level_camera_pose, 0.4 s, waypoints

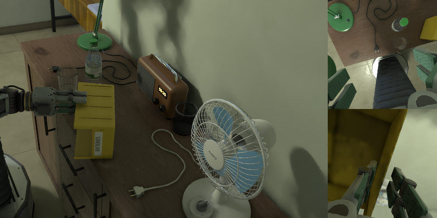R -180 754 939, 99 0 12, 0 -100 1, 30. L -312 481 1300, 0 100 0, 54 0 -84, 112. Camera 904, 8 62 78, 99 -12 0
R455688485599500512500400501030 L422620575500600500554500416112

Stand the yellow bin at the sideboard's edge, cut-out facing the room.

R455688485599500512500400501000
